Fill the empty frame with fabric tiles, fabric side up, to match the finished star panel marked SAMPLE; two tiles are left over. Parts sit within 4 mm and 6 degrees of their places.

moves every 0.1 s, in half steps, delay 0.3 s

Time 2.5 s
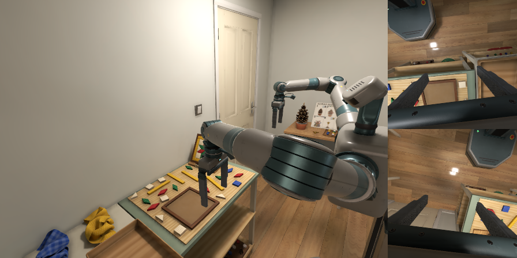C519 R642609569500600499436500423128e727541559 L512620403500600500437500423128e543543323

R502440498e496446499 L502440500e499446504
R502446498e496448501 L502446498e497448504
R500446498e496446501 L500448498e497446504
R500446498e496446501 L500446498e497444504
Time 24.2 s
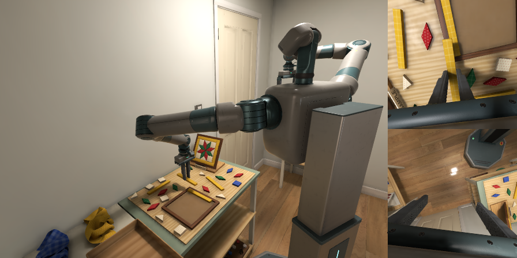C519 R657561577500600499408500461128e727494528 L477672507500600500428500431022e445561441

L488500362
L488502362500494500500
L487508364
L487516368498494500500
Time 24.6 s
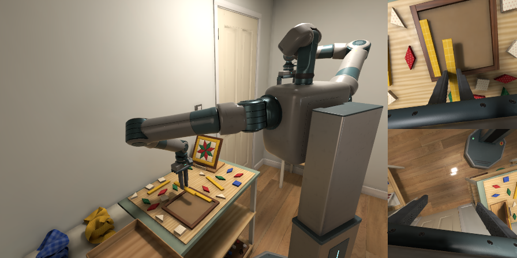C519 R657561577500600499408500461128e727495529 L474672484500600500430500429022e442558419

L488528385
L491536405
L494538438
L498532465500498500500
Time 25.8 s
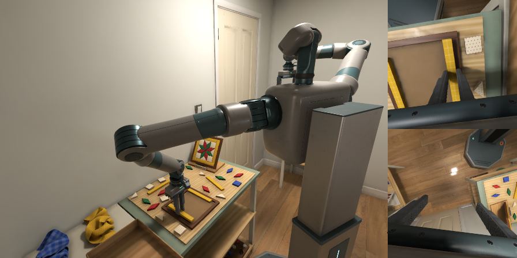C519 R657561577500600499408500461128e727494529 L470681447500600500433500426022e446557389

hold
L502498500
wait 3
L500502498
L500506498
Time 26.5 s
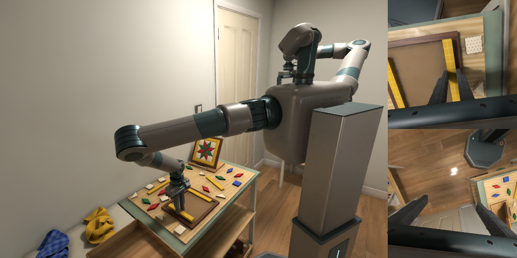C519 R657561577500600499408500461128e727494529 L470681448500600500433500425022e446557389

L500518498
L502524500
L502522498
L502512498500500500510
L500504498500500500508
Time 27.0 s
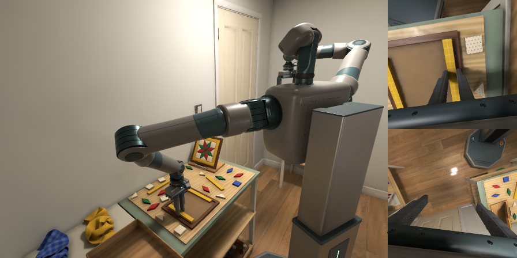C519 R657561577500600499408500461128e727494529 L470682448500600500433500425022e445557390

hold
hold
L502496498
L502484500
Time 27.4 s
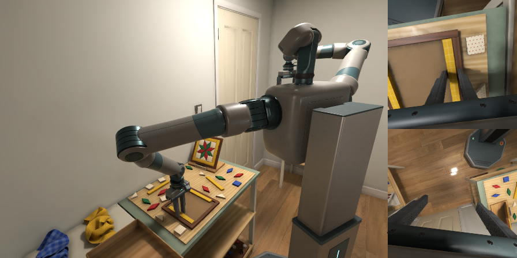C519 R657561577500600499408500461128e727494529 L470685448500600500433500426030e445558392

L505468505500500500504
L521448524500504500500
L541436549500508500500
L559442574500510500500
L572458595500512500500e482514600
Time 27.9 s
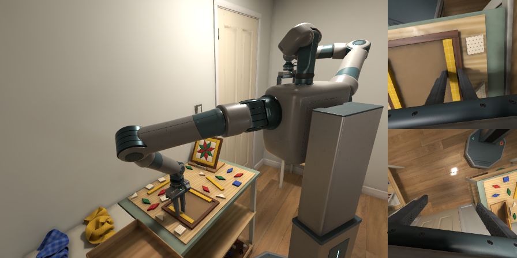C519 R657561577500600499408500461128e727494529 L471682448500600500433500426034e445557391

L582476604500514500500e483522633
L586488609500514500500e488524650
L586494609500516500500
L586496609500516500500
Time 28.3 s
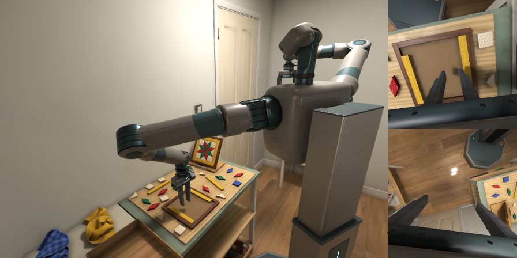C519 R657561577500600499408500461128e727494529 L480673461500600500429500430034e443559404

L586498607500514500500
L586498607502514500500
L586500607502514500500e537524650
L586502609502516500500
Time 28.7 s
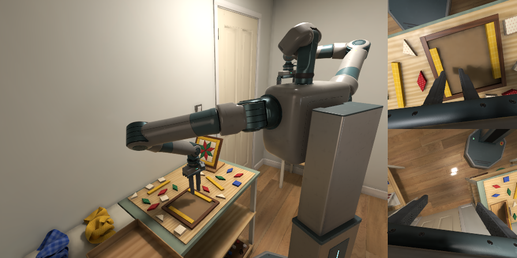C519 R657561577500600499408500461128e727494529 L495672480500600499423500437034e443564430

L586510609500516500500
L582520604500514500500
L571534590500512500500
L558544570502510498500e553534584
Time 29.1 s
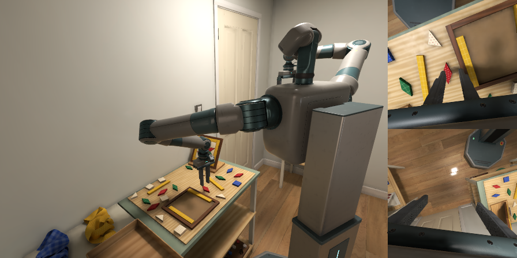C519 R657561577500600499408500461128e727494529 L509673499499600500418499443034e450569455

L537544545
L519536523
L507522507
hold
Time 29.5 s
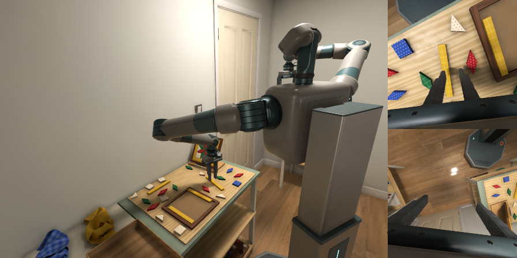C519 R657561578500600499408500461128e727494528 L520678513499600499414499449034e458573469

hold
hold
hold
hold
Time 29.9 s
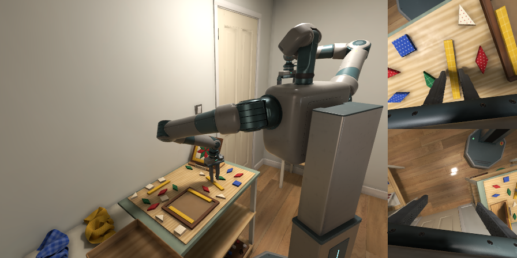C519 R657561577500600499408500461128e727494528 L523683516500600500413500450034e461576472

L498500498
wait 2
L496510497
L496520497
L496522497
L498516498
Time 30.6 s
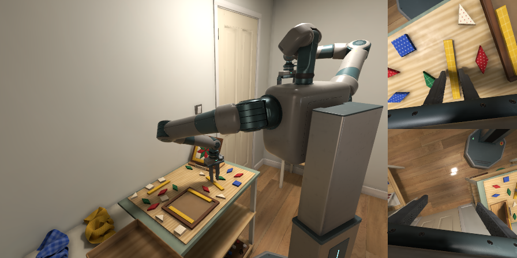C519 R657561577500600499408500461128e727494528 L523683516500600500413500450034e461576472

hold
hold
hold
L500498498500500500466
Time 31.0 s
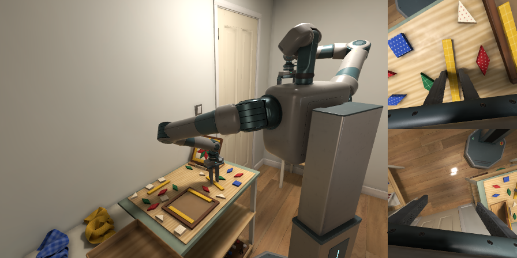C519 R657561577500600499408500461128e727494528 L522687516500600500413500450034e462579472

hold
hold
hold
L498490498
L498474498
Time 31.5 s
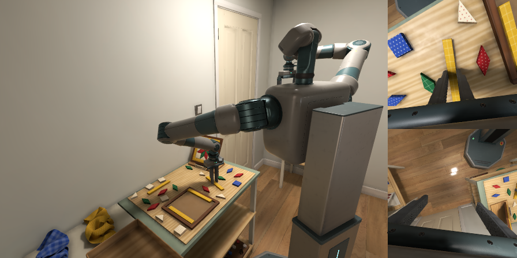C519 R657561577500600499408500461128e727494528 L522687516500600500413500450022e462579472

L489454492500506500500
L473438479500518500500
L453438466500530500500e462440461
L434450455500540500500
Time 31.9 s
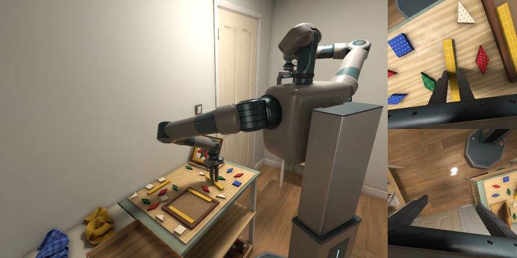C519 R657561577500600499408500461128e727494528 L522684516500600500413500450022e461578472

L425468449498546500500
L421482447498548500500
L421490447500550500500
L419494446500550502500
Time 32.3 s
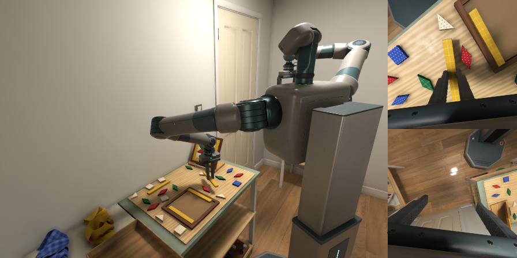C519 R657561577500600499408500461128e727494528 L512674510500600500405500470022e453567462

L421496447500550502500e471466430
L419498446500548502500
L421498449500548500500
L421498449498548500500e479484418
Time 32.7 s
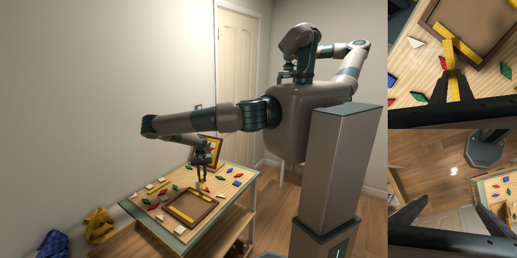C519 R657561577500600499408500461128e727494529 L500673502500600500400500495022e448563452

L421500447498550500500e483492416
L419500446500550502500
L419502446500550502500
L421504449500550500500e493496420
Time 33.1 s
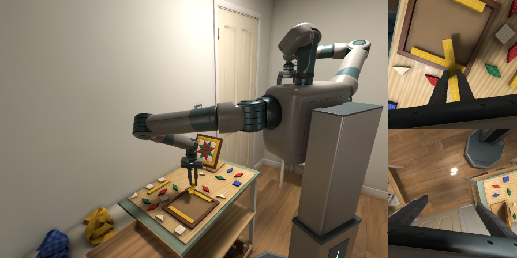C519 R657561577500600499408500461128e727494529 L485673492500600499404500528022e443558435

L427510452500546500500e496504424
L432522455500542500500e499508443
L447530463500534502500
L465534476
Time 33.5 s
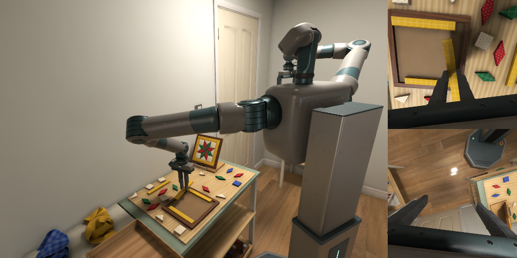C519 R657561577500600499408500461128e727494529 L473674485500600499414500551022e442557425

L484528487500510502500
hold
L500504498502502500500
hold
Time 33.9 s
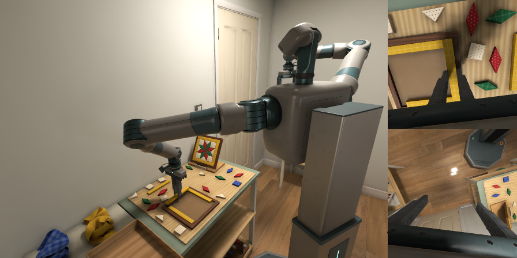C519 R657561577500600499408500461128e727494529 L464679479500600499425500566022e442558417

hold
hold
hold
hold
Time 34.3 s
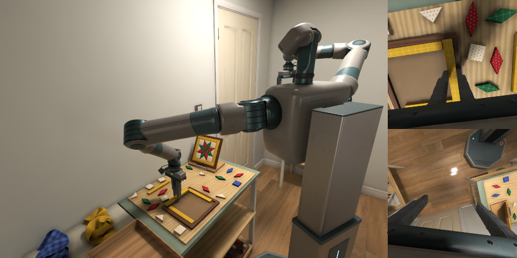C519 R657561577500600499408500461128e727494529 L464680479499600500425500567022e442559417

hold
L502498500
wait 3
L502502498
L504508499498500498500
L505518497
L502526498
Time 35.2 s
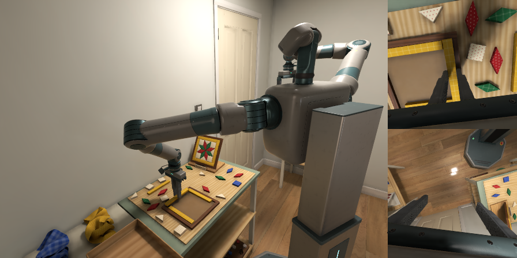C519 R657561577500600499408500461128e727494529 L464680479500600500425500567022e442559417

L502522498
L500512498502502500510
L500504498502500500508
hold
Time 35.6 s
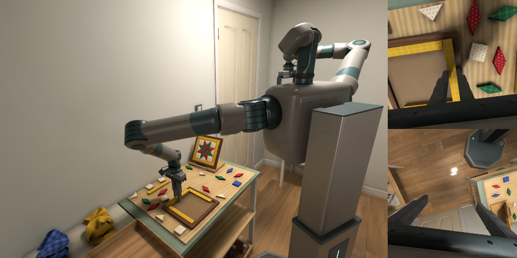C519 R657561577500600499408500461128e727494529 L464683479501600499425501567022e442560419

L502498498500500500500
L502496500
L502484500
L497470504500500500504
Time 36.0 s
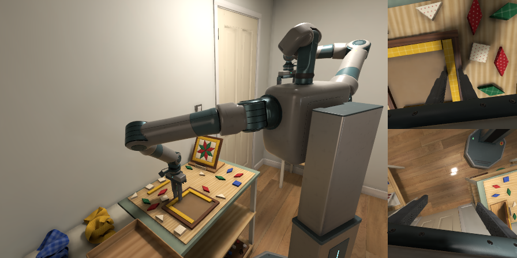C519 R657561577500600499408500461128e727494529 L464685479501600500426501567030e442561419

L481454517
L459448538
L435454562e499478534
L421468578500502502500
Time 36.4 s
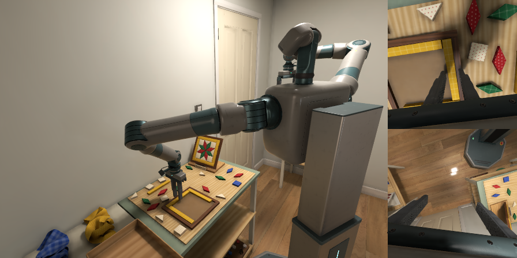C519 R657561577500600499408500461128e727494529 L464682480501600500426501567034e442561418

L411482589
L408492593
L406502592
L411510589e516520590
